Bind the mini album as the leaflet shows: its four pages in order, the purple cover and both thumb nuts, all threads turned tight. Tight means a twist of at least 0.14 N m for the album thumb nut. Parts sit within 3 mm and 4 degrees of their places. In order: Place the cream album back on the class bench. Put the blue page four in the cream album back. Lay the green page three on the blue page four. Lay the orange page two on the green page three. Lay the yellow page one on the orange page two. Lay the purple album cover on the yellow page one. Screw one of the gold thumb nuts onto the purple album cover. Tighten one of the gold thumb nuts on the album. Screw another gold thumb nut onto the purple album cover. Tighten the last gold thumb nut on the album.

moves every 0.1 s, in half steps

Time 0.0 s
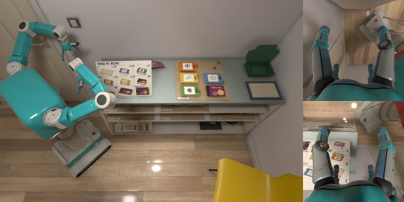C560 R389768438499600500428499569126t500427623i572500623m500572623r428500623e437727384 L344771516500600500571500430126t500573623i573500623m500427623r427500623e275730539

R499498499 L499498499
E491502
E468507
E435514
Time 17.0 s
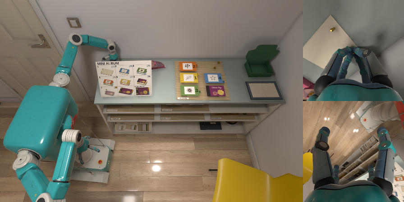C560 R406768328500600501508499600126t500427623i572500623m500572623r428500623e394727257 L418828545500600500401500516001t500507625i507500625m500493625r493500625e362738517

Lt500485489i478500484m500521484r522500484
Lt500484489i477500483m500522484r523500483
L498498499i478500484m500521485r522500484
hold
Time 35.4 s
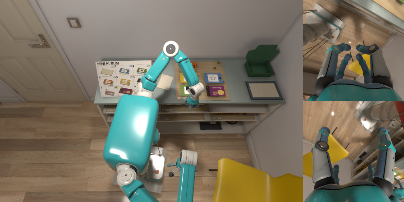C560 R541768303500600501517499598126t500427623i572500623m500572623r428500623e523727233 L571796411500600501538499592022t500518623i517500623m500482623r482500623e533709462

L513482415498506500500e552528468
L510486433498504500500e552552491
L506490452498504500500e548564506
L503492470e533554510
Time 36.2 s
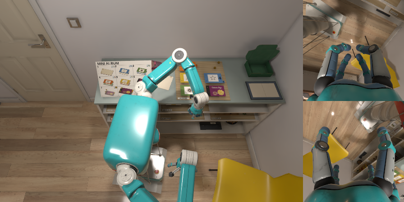C560 R541768303500600501517499598126t500427623i572500623m500572623r428500623e523727233 L574792395500600500542500591022t500518623i517500623m500482623r482500623e546721458

hold
L498496500 B502500501
B509500502
B520500503
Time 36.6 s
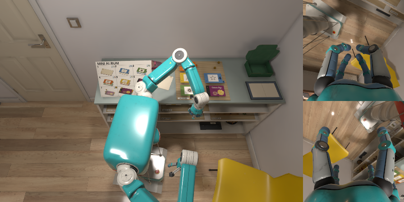C560 R542768302500600501517499598126t500427623i572500623m500572623r428500623e524727233 L574792394500600500542500591022t500518623i517500623m500482623r482500623e548721458

B531500505
B542500508
B550501511
B558501513
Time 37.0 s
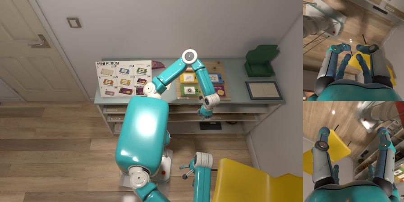C560 R561768300500600501516499599126t500427623i572500623m500572623r428500623e543727230 L592792392500600500541500591022t500518623i517500623m500482623r482500623e563721455

B563502511
B564502511
B564503508
B562503505
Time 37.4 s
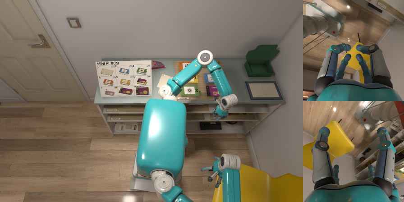C560 R586768298500600501513499599126t500427623i572500623m500572623r428500623e574727227 L614793391500600500538500592022t500518623i517500623m500482623r482500623e586721454

B557503501
B549503499
B540503497
B529503495
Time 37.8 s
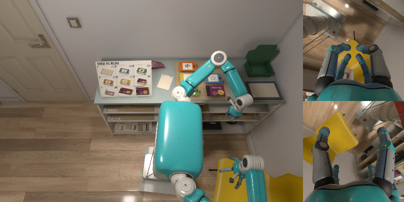C560 R613768297499600501510499600126t500427623i572500623m500572623r428500623e599727226 L638793391499600500535500594022t500518623i517500623m500482623r482500623e605721452

B518503492
B507504491
B501503496
B499503505
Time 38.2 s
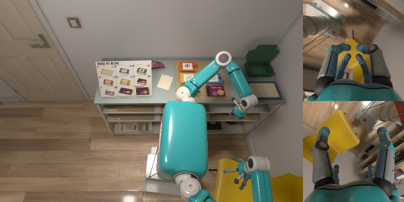C560 R616768296500600501511499599126t500427623i572500623m500572623r428500623e602727225 L643792390500600500536500593022t500518623i517500623m500482623r482500623e610721451

B499503513
B499503522
L498498501e501508504 B499503527
B499504531
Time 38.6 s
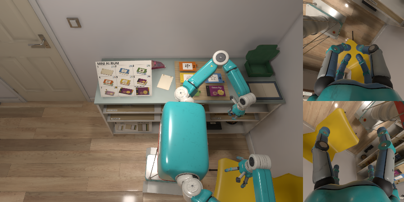C560 R618768298500600501507499600126t500427623i572500623m500572623r428500623e607727227 L641793393500600500533500594022t500518623i517500623m500482623r482500623e605721454

B499505535
R501498503 B500506538
B500507542
L499498502 B499509545
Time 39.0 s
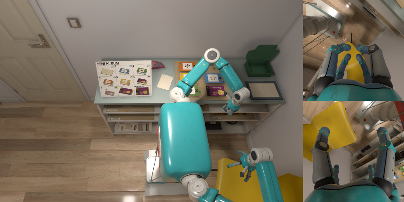C560 R623768306500600501495499600126t500427623i572500623m500572623r428500623e620727235 L634793403500600500521500598022t500518623i517500623m500482623r482500623e593722459

B499510548
B500512553
B500514557
B500515561
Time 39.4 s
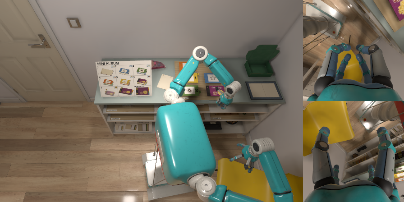C560 R628768318499600501480499598126t500427623i572500623m500572623r428500623e636727246 L624793415500600500506500600022t500518623i517500623m500482623r482500623e574722464

B501517563
B502519566
L499498502 B502521568
B502523570
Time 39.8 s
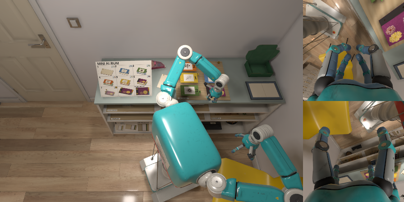C560 R632768333499600501461499592126t500427623i572500623m500572623r428500623e654727265 L608793428500600500486500599022t500518623i517500623m500482623r482500623e550722466

B503526574
R500498503 B505528576
R500498503 L500500503 B505530573
B505532565
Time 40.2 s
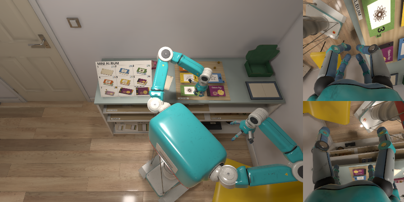C560 R632768355499600500438499579126t500427623i572500623m500572623r428500623e672727294 L585793440500600500461500592022t500518623i517500623m500482623r482500623e519722462

B505535565
B504537569
B504540568
B504542569
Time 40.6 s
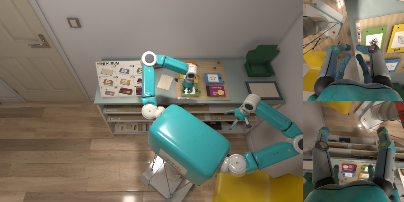C560 R629768375499600500421499561126t500427623i572500623m500572623r428500623e682727327 L562793446500600500439500579022t500518623i517500623m500482623r482500623e492722451

B504545566
R499498502 B503548566
B502550565
B502553564
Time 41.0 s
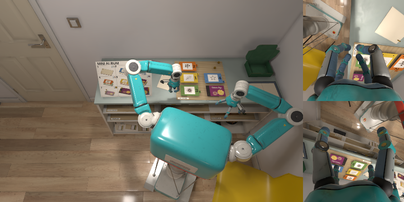C560 R620768396499600500408499538126t500427623i572500623m500572623r428500623e684727363 L537793447500600500421500561022t500518623i517500623m500482623r482500623e469722434

B502556562
B501558563
B501561563
L498496500 B501564559
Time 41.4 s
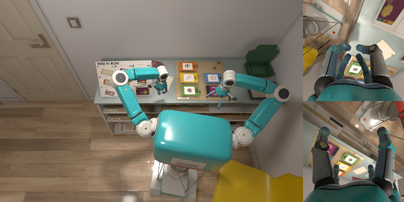C560 R609768412499600500402499517126t500427623i572500623m500572623r428500623e678727397 L518793443500600500409500542022t500518623i517500623m500482623r482500623e452722413

B501566558
B500569557
B500572554
B500574551
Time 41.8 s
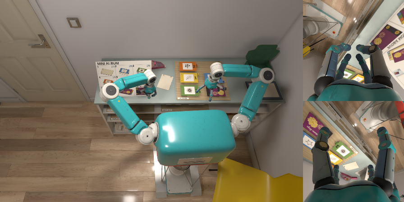C560 R594768426499600500400499494126t500427623i572500623m500572623r428500623e665727427 L497792436500600500402500520022t500518623i517500623m500482623r482500623e441722391

B500577548
R499498497 B500579544
B502582541
B503583551
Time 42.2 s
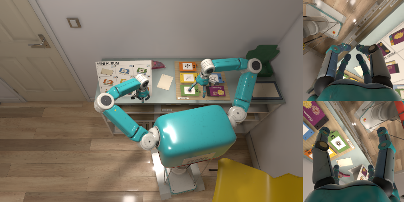C560 R583768433500600499402499479126t500427623i572500623m500572623r428500623e653727444 L485793427500600500400500504022t500518623i517500623m500482623r482500623e437722375

B505584563
B510586540
B510586530
B509587523
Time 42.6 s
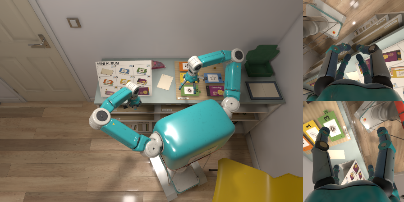C560 R564768439499600499410499457126t500427623i572500623m500572623r428500623e631727465 L470792412500600500402500482022t500518623i517500623m500482623r482500623e434722352

B508589517
B507590513
B506591509
B505592504
